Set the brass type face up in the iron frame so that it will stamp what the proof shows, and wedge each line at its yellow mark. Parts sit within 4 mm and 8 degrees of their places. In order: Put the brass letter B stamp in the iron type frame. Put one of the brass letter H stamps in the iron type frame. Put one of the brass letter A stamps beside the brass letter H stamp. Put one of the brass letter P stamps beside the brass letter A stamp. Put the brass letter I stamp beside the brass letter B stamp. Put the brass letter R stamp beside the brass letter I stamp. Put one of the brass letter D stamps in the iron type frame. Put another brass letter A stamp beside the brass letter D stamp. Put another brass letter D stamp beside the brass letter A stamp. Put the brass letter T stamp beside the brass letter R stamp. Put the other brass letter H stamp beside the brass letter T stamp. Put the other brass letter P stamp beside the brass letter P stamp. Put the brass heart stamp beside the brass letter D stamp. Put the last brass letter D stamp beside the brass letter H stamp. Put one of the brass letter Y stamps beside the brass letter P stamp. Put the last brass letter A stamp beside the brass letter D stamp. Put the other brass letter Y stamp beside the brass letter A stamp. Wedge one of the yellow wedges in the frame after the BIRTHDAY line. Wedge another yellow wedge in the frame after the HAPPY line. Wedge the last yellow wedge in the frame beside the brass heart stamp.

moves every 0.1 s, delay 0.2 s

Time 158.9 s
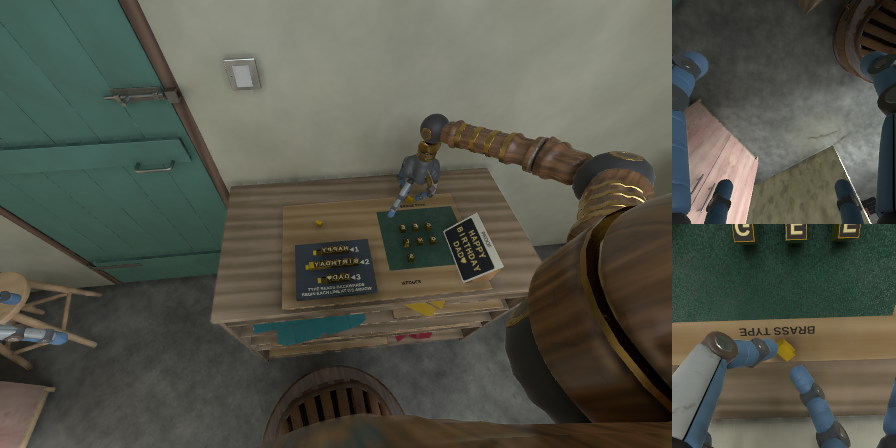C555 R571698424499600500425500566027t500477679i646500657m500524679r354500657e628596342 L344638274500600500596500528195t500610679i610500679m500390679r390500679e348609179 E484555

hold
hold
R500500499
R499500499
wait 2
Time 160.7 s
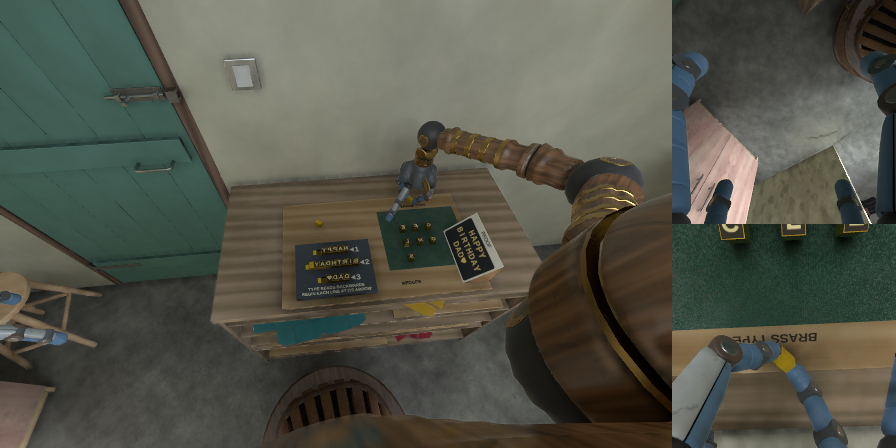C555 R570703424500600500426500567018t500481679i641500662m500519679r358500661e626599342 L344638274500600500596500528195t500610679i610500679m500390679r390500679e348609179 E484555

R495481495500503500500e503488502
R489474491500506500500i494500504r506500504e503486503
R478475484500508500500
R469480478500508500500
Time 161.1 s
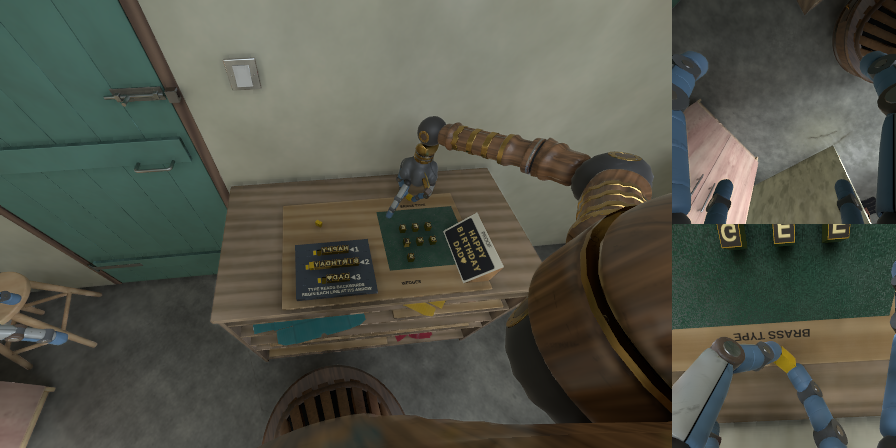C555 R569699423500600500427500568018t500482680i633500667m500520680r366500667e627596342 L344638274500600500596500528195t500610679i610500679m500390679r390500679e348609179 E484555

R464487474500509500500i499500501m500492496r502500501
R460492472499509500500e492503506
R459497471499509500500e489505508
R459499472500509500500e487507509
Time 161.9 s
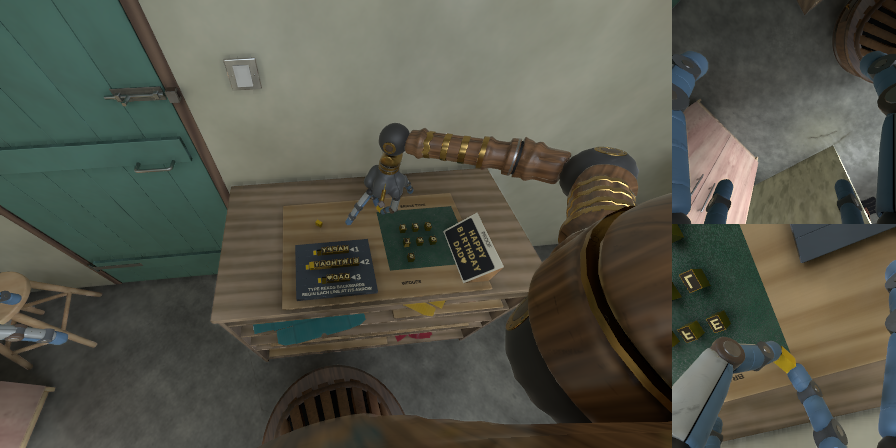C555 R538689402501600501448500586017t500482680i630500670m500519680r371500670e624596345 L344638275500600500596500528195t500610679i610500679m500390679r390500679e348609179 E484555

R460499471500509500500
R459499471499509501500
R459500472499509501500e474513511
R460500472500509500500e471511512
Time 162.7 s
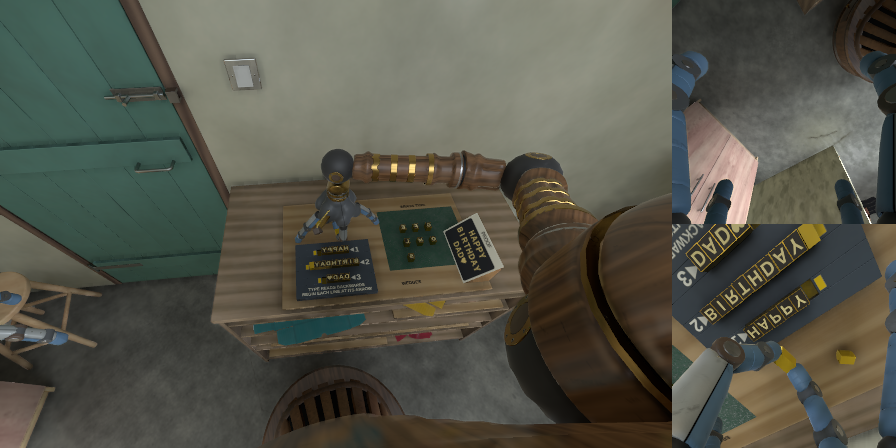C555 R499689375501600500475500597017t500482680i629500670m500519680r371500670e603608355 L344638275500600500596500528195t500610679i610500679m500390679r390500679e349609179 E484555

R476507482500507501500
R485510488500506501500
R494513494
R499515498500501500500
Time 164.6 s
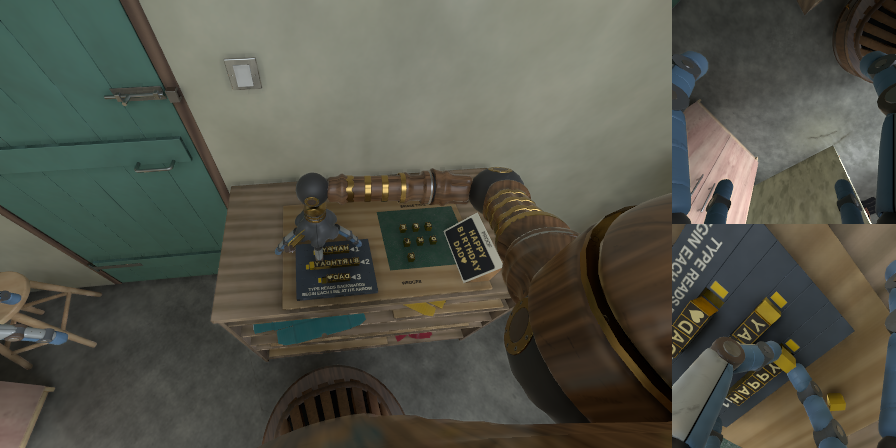C555 R486698365500600500489500599017t500482680i629500670m500519680r371500670e590618355 L344638275500600500596500528195t500610679i610500679m500390679r390500679e349609179 E484555

hold
hold
Rt500502499m500496498
R501501499t500501500m500499500
R501500499t500499500m500501500
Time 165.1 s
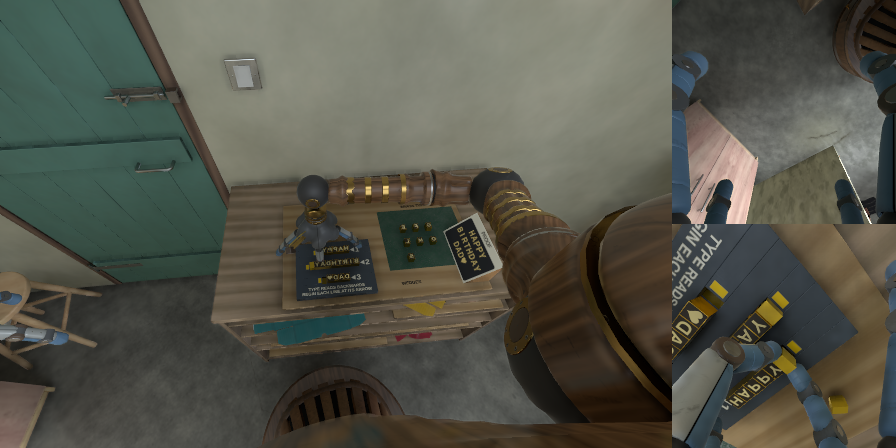C555 R487700365500600500489500599017t500482680i629500670m500519679r371500670e590618355 L344638275500600500596500528195t500610679i610500679m500390679r390500679e349609179 E484555

R501497500t500498500m500502500
R501490500t500497499m500502499
R501485499t500504498i516500487m500496498r484500488
R501488500t500507497i512500491m500491496r488500492
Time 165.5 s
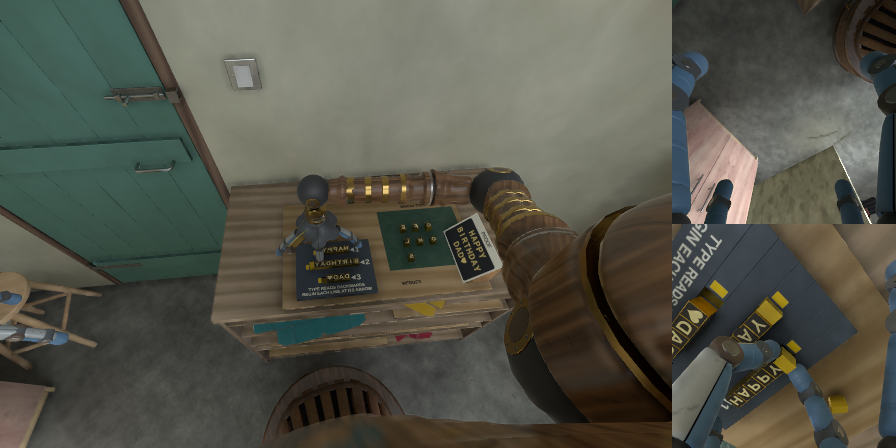C555 R487699365500600500489500599021t500480680i629500670m500521680r371500670e590618355 L344638275500600500596500528195t500610679i610500679m500390679r390500679e349609179 E484555

R501494501i505500496m500492497r495500497
R501497501t500502501i507500495m500497501r494500495
Rt500502502m500499502
Rm500499502
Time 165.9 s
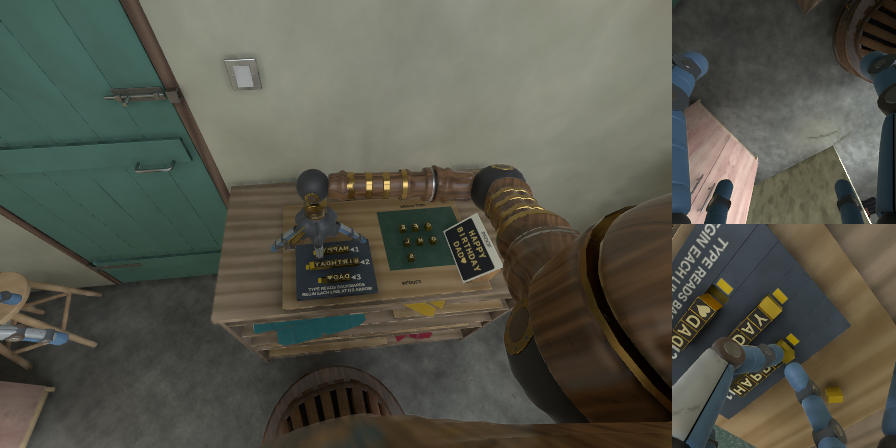C555 R487695366500600500489500599008t500486677i640500663m500514677r360500663e590617356 L344638275500600500596500528195t500610679i610500679m500390679r390500679e349609179 E484555

Rt500505500m500496500
Rt500506500m500495500
Rt500506500m500495500
Rm500495500
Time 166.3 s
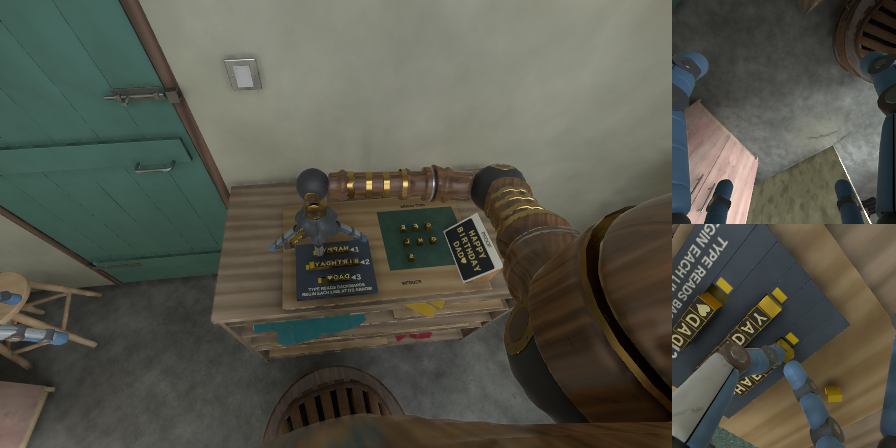C555 R487695366500600500489500599004t500489679i644500659m500513679r355500658e590616356 L344638275500600500596500528195t500610679i610500679m500390679r390500679e349609179 E484555

R501500499t500502499m500498499
R501503499t500505497i499500500m500493496r503500503
R501505499i497500502r508500506
R501505500i496500503m500494497
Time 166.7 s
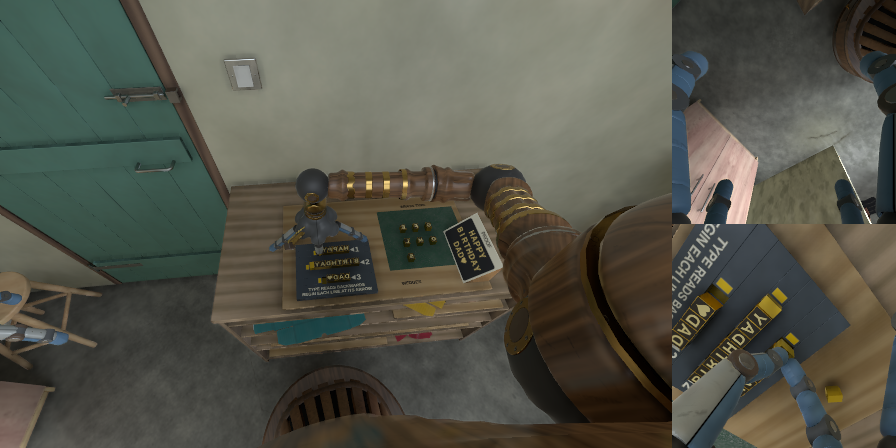C555 R486695366500600500489500599000t500493679i644500659m500510679r355500658e590616356 L344638275500600500596500528195t500610679i610500679m500390679r390500679e349609179 E484555

R502506500i498500501m500494497r506500505
R502507499i501500500r507500505
R501508499r507500505
R501510500i503500498r505500504e498501501
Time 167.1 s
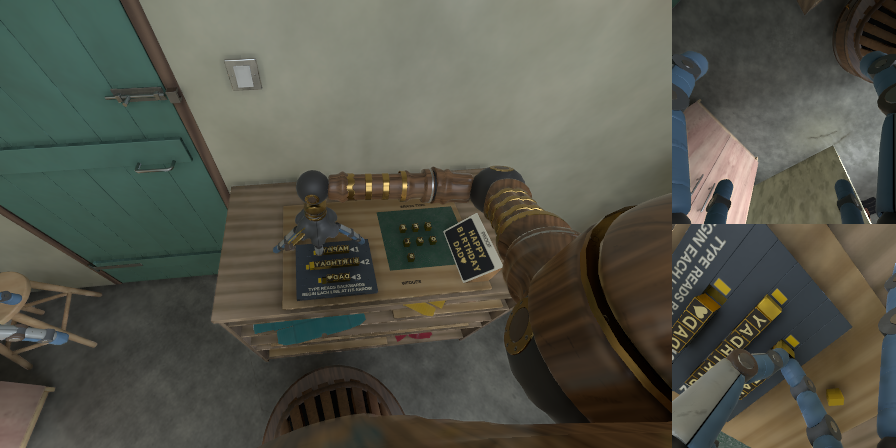C555 R486697366500600500489500599000t500494679i634500667m500509679r362500664e590617356 L344638275500600500596500528195t500610679i610500679m500390679r390500679e349609180 E484555

R502511500t500504498i499500500r504500503
R502511499i497500502
R502511499r501500500
R502511499i495500503
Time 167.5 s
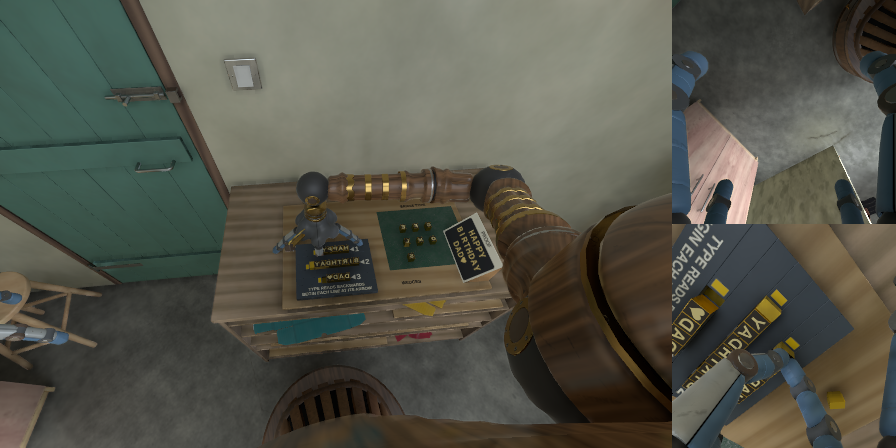C555 R486698366500600500489500599000t500494679i636500666m500509678r369500669e590617356 L344638275500600500596500528195t500610679i610500679m500390679r390500679e348609180 E484555

Rr501500500
hold
Ri498500501
hold
R502507499t500499500i503500498m500499499r496500498
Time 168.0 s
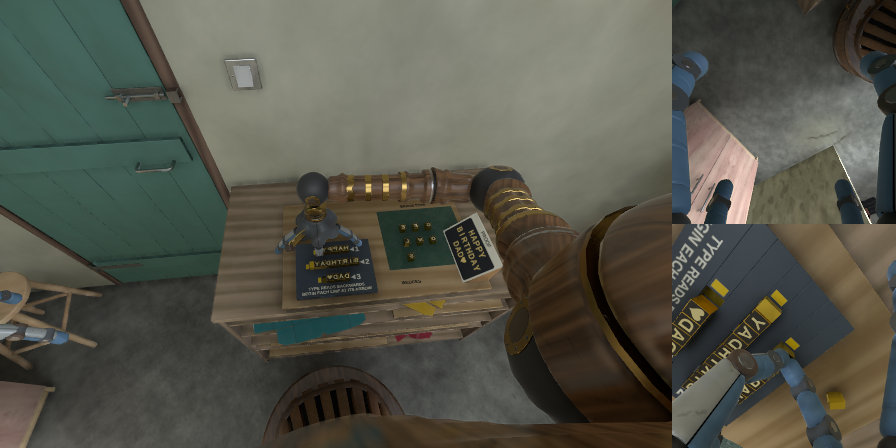C555 R486698366500600500489500599000t500494678i630500669m500509678r371500670e590617356 L344638275500600500596500528195t500610679i610500679m500390679r390500679e348609180 E484555

R502502499t500490500i511500492m500508500r489500492
R502500500t500483501i514500490m500514501r485500489
R501497499t500483501i512500491r487500490
R501496498t500487501i508500494m500511501
Rt500496500m500504500
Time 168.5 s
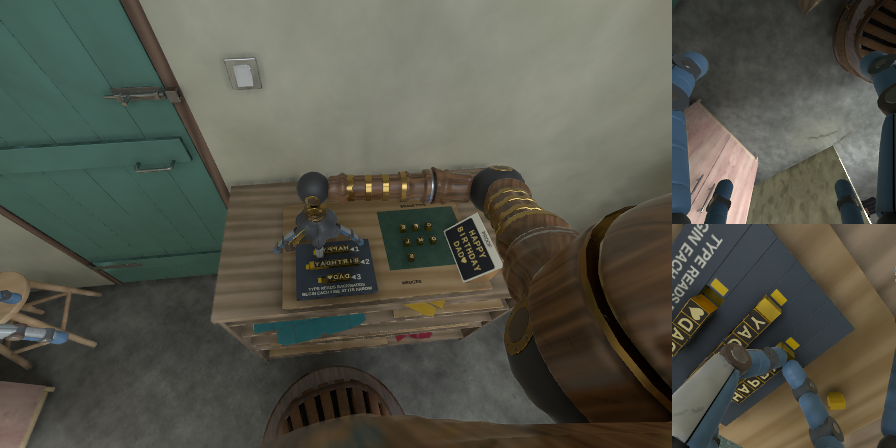C555 R487698366500600500489500599006t500488678i638500664m500514678r362500664e590617355 L344638275500600500596500528195t500610679i610500679m500390679r390500679e348609179 E484555

Ri502500498
R501501500t500501500
R501504500
R501506499t500503500m500498500
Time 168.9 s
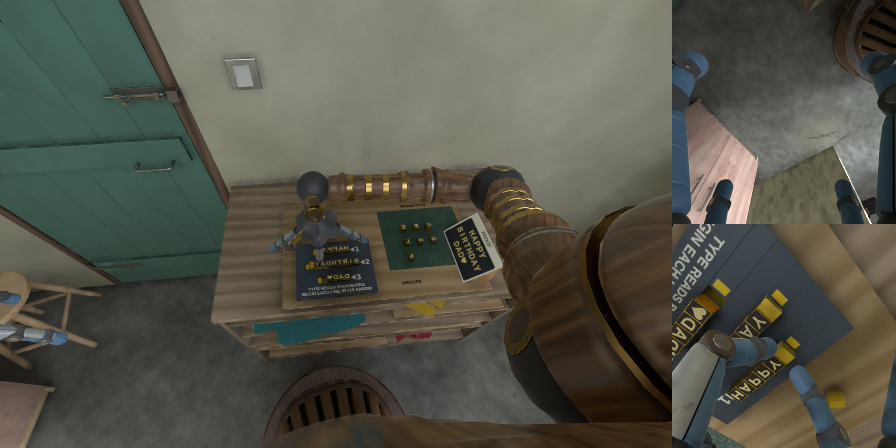C555 R487697366500600500489500599028t500476679i646500658m500523679r354500657e590617356 L344638275500600500596500528195t500610679i610500679m500390679r390500679e349609179 E484555

R502507499t500505500m500495500
R502507499t500505500
R501505499t500505500m500495500
Rt500501500m500498500
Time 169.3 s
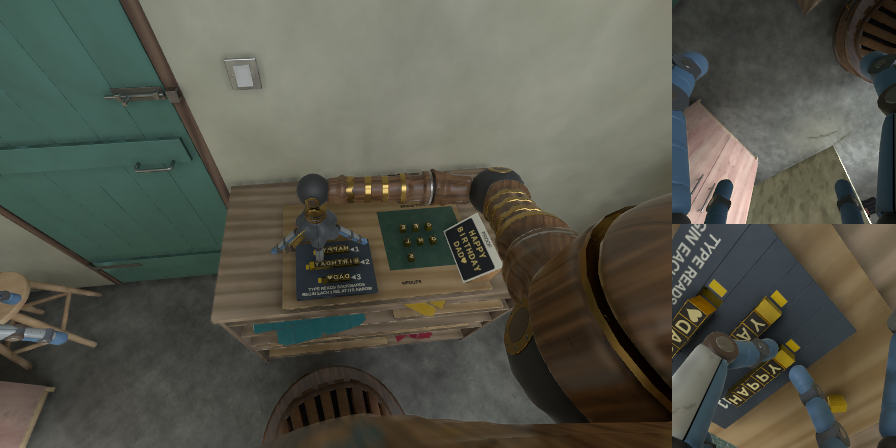C555 R487699366500600500489500599023t500479679i642500661m500522679r354500657e590618355 L344638275500600500596500528195t500610679i610500679m500390679r390500679e349609179 E484555

Rt500502498i503500497m500497498r502500501
Rt500502498i501500499r503500502
Rr503500503
Ri501500499r505500504
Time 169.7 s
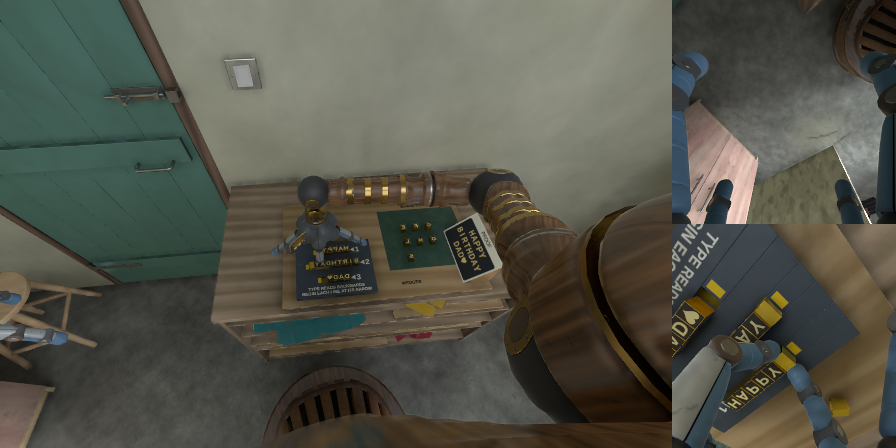C555 R487701366500600500489500599019t500481679i642500661m500519679r355500658e589619355 L344638275500600500596500528195t500610679i610500679m500390679r390500679e349609179 E484555

hold
R501498500
Ri502500498r502500502
R501498499
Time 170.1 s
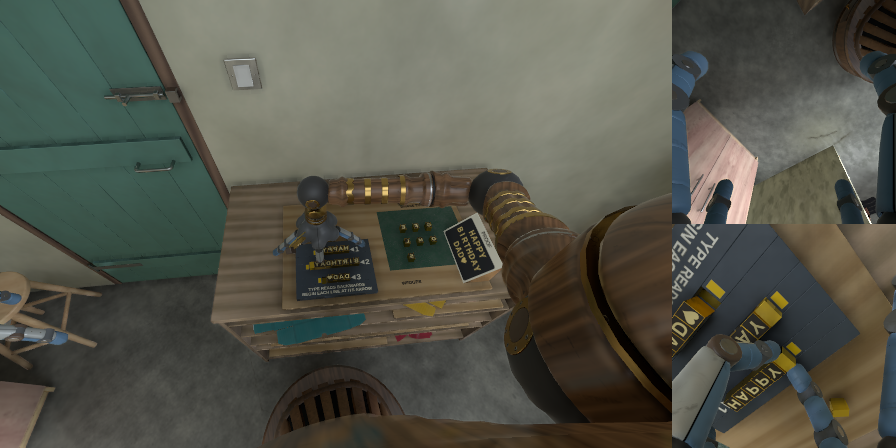C555 R487701366500600500489500599019t500481679i639500664m500519679r361500663e590619355 L344638275500600500596500528195t500610679i610500679m500390679r390500679e349609179 E484555

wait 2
Rr499500499
Rt500501500i502500498m500499500r499500499
R501500500t500501500i501500500m500499500r499500500
Rt500499500m500501500
R501499499t500498500m500502500
